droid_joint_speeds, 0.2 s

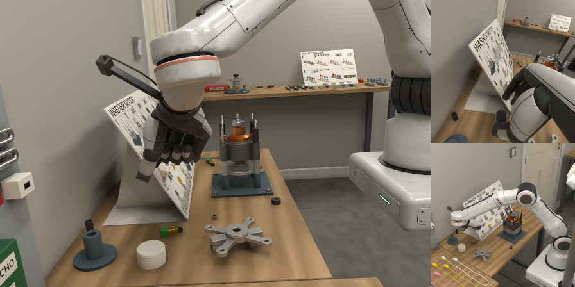R joints -31 32 89 -74 93 130, 670 138 939, 41 -13 -90, -18 -98 6, 14, tips 24 41 155, 25 92 157, 9 61 105, -14 57 93, -30 55 84. Torso joints 470. Base. Camera 528 767 1165, 2 -96 -27, -100 0 -6

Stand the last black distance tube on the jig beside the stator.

[-0.06, 0.64, -0.77, -0.07, 0.12, -0.01, 0.90, 0.000, 0.000, 0.000, 0.000, 0.000, 0.000, 0.000, 0.000, 0.000, 0.000, 0.000, 0.000, 0.000, 0.000, 0.000, 0.000, 0.000, 0.000, 0.00]
